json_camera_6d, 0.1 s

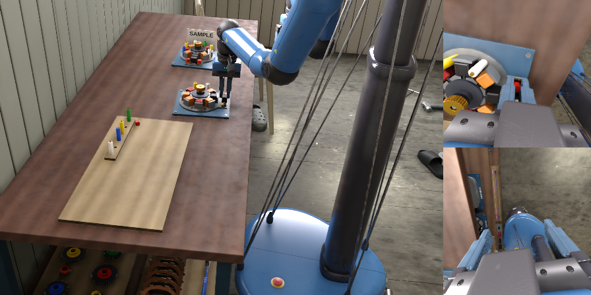R 268 -394 1846, -5 83 55, 99 -2 13, 94. L 11 -188 1637, -6 83 55, 100 7 -1, 13. Base. Camera 783, 5 -83 -55
{"right": {"position": [0.268, -0.394, 1.846], "rotation": [-0.124, -0.550, 0.826, 0.991, -0.025, 0.133], "gripper": 0.094}, "left": {"position": [0.011, -0.188, 1.637], "rotation": [0.046, -0.550, 0.834, 0.997, 0.072, -0.007], "gripper": 0.013}, "base": [0.000, 0.000, 0.000]}

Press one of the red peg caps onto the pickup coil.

{"right": {"position": [0.268, -0.394, 1.846], "rotation": [-0.124, -0.550, 0.826, 0.991, -0.025, 0.133], "gripper": 0.094}, "left": {"position": [0.011, -0.184, 1.640], "rotation": [0.046, -0.550, 0.834, 0.997, 0.074, -0.006], "gripper": 0.000}, "base": [0.000, 0.000, 0.000]}
